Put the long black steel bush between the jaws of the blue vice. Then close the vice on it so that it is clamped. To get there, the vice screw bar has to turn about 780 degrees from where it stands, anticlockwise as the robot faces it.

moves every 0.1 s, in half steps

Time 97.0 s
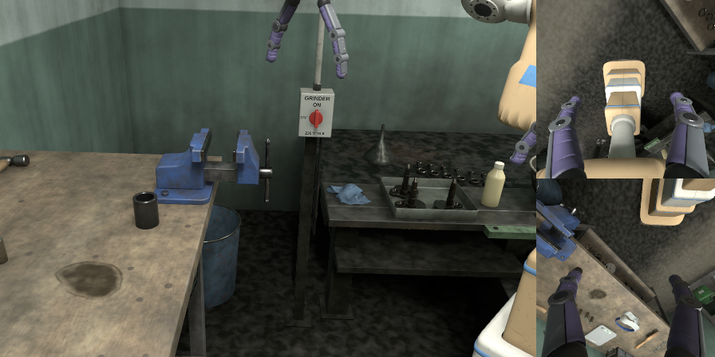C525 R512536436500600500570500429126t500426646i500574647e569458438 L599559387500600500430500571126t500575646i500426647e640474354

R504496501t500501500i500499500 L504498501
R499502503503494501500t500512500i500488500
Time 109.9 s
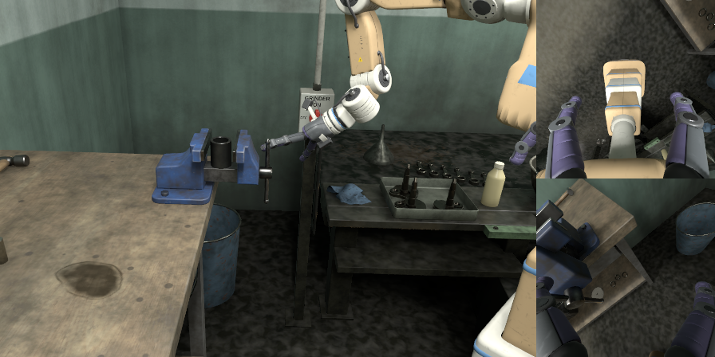C525 R507611519425564516551542575126t500399627i500602629e550515530 L599559387500600500430500571126t500575646i500426647e640475354

R501488428
R502504423
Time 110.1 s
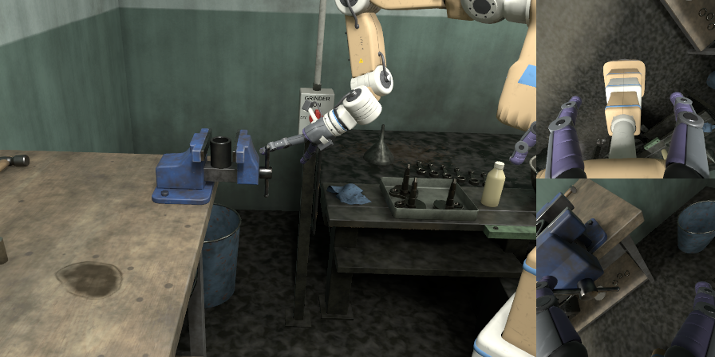C525 R507611512425564516552543574126t500402629i500602629e550516530 L599559388500600500430500571126t500575646i500426647e640475354

R503524427t500496497
R504540436t500495496
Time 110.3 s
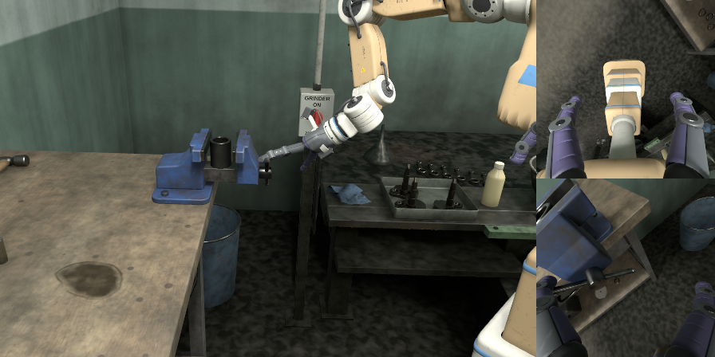C525 R507613506425564516552543574126t500402629i500602629e553523532 L599559388500600500430500571126t500575646i500426647e640475354

R505556450t500495496
R505564469t500496496
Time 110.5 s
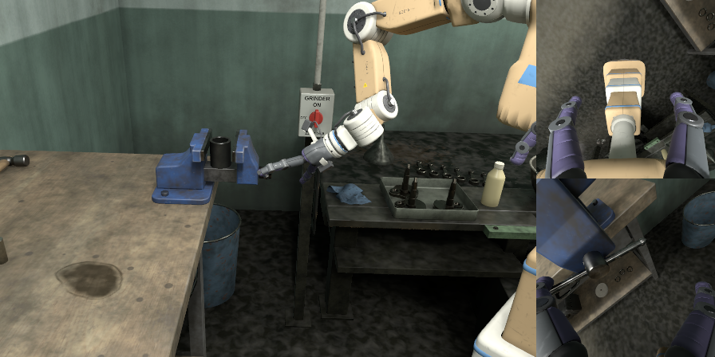C525 R507621500425564516552543574126t500399627i500602629e557533532 L599559387500600500430500571126t500575646i500426647e640475354

R504570488
R506574504
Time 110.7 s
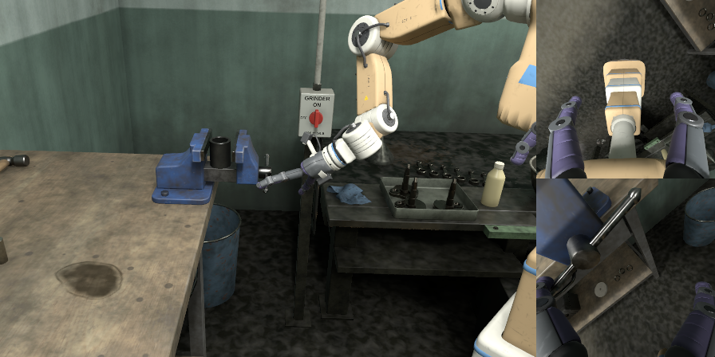C525 R506628499425564515552544574126t500399627i500602629e560541530 L599559387500600500430500571126t500575646i500426647e640475354

R506570525
R508562544
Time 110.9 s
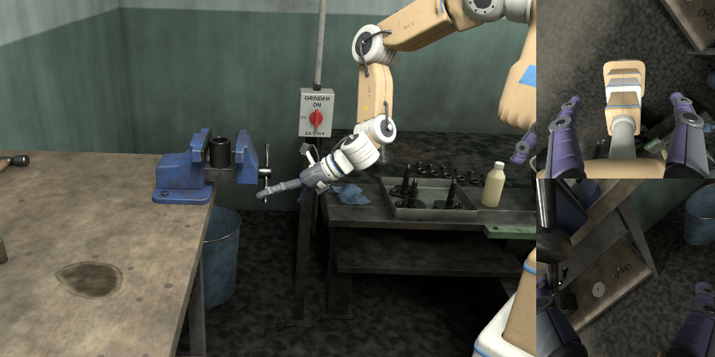C525 R506635502424564515551544574126t500399627i500602629e562545529 L599559387500600500430500571126t500575646i500426647e640475354

R507548559
R508532569t500497497
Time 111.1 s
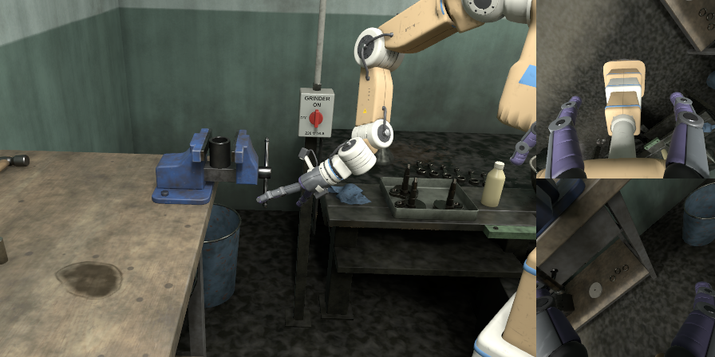C525 R506640508424564515551543574126t500398626i500602629e564547529 L599559387500600500430500571126t500575646i500426647e640475354

R509514577
R507496578
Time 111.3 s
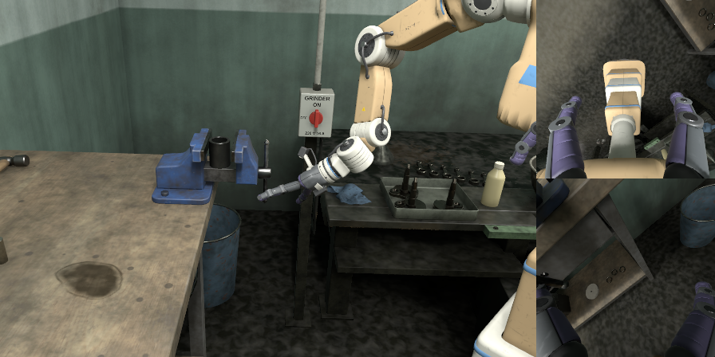C525 R507641515425564515551542575126t500398626i500602629e565545531 L599559387500600500430500571126t500575646i500426647e640475354

R504474577
R504458568
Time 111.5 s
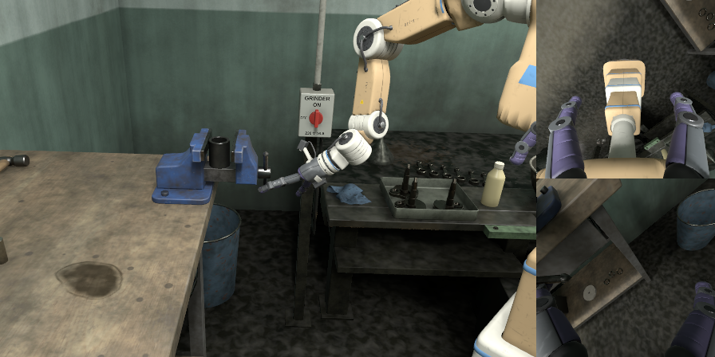C525 R507638523425564515551542575126t500398627i500602629e564541533 L599559388500600500430500571126t500575646i500426647e640475354

R504442556
R503430541
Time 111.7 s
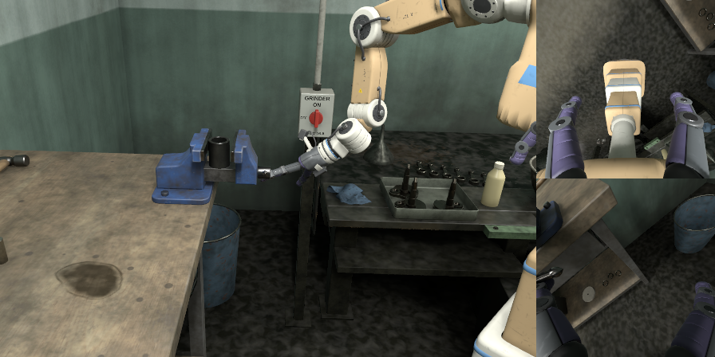C525 R507633528425564515551541576126t500399627i500602629e561535534 L599559388501600500430500571126t500575646i500426647e640475354

R499424521t500497496
R497424505t500496495
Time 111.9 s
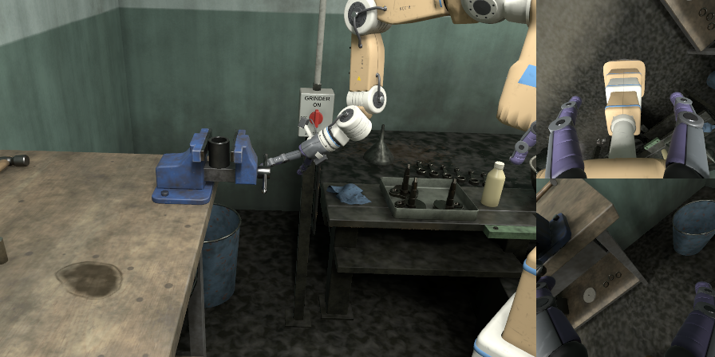C525 R507625530425564515551541576126t500401628i500602629e557527534 L599559388501600500430500571126t500575646i500426647e640475354

R499444496
Rt500494494
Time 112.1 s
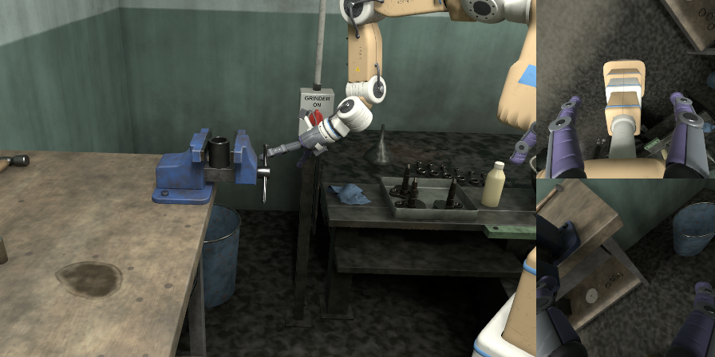C525 R506621529425564515551542575126t500401628i500602629e554521533 L599559387501600500430500571126t500575646i500426647e640475354

Rt500493494
Rt500495496
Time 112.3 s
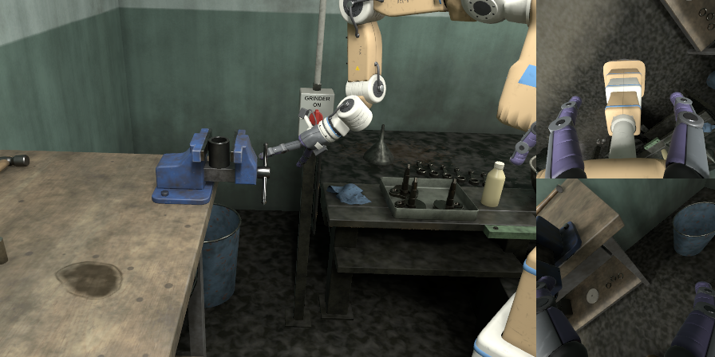C525 R506621529425564515551542575126t500401628i500602629e553520533 L599559387501600500430500571126t500575646i500426647e640475354

R504494501t500495495
R503476489t500495495
